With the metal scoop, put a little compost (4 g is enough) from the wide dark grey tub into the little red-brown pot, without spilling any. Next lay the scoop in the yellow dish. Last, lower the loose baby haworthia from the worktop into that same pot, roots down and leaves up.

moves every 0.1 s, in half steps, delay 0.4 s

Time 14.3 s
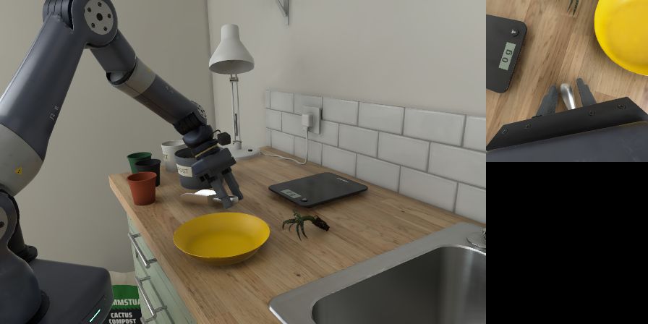C517 R492592464543587476451500413040e432487423

R497484499527502547500
R497486499530500548500
R497488499529500551500
R497490499529500551500
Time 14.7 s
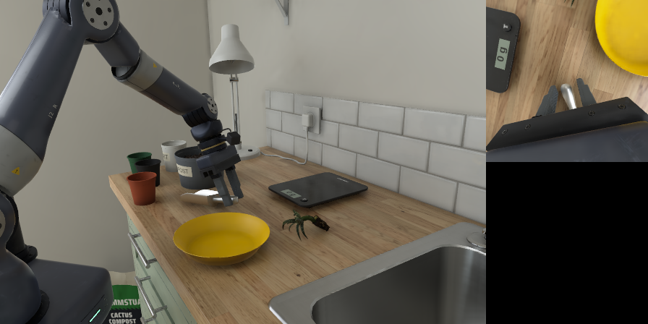C517 R491591464527595485451500413040e435485419

R499492498528500549500
R499492498526502545500
R499492498524502540500
R499494498517500530500
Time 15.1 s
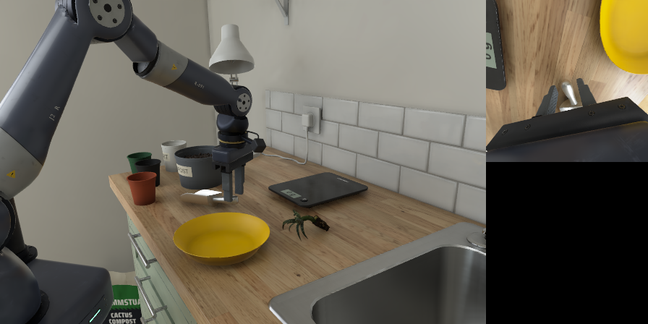C517 R491587465490599506450500413040e444486412

R499496498511500519500
hold
R497498497
hold
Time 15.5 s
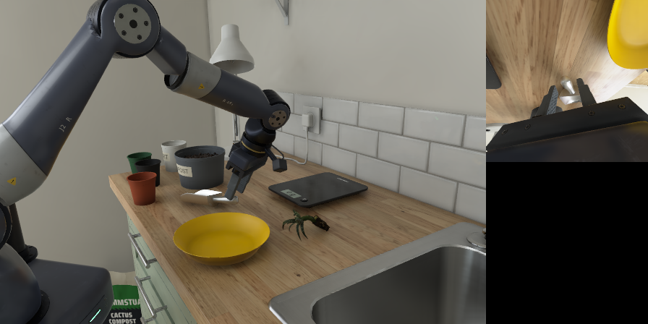C517 R491586465458587525450500414040e455492409

hold
hold
hold
hold
